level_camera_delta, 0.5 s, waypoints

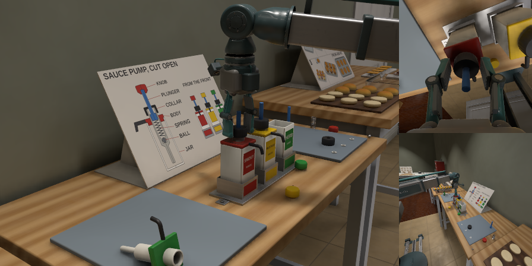R 84 269 907, 0 100 0, 82 0 58, 46. Base. Camera 425, 0 29 96, 100 1 0

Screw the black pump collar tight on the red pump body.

R500500500500501500485 B500500500
